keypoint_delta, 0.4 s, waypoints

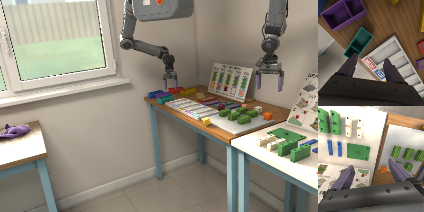R 510 358 1274, 0 100 0, -73 0 68, 94. L 45 480 1955, 0 100 0, 93 0 -37, 72. Base. Camera 1400, -3 30 95, 100 9 0

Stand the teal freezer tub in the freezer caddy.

R500500500 L457536527476499466524499535 B500500500
